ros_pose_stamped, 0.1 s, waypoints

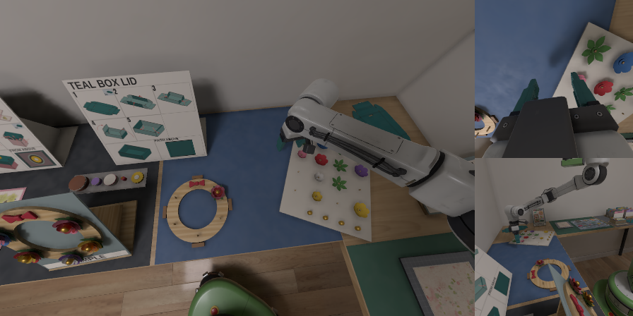R 837 191 60, -1 0 -100, 66 -75 -1, 67. Base. Head 29 66. Camera 495 224 576, 36 20 -91, 48 -88 0
pose: {position: {x: 0.8372, y: 0.1908, z: 0.0600}, orientation: {x: -0.937, y: -0.350, z: 0.003, w: 0.002}}
gripper: {position: 0.0667}
base: {forward: 0.0000, left: 0.0000, turn_left: 0.000}
head: {pan: 0.498, tilt: 1.148}

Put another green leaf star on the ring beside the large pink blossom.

pose: {position: {x: 0.8797, y: 0.1672, z: 0.0576}, orientation: {x: -0.938, y: -0.346, z: 0.002, w: 0.000}}
base: {forward: 0.0006, left: -0.0001, turn_left: 0.000}
head: {pan: 0.490, tilt: 1.146}
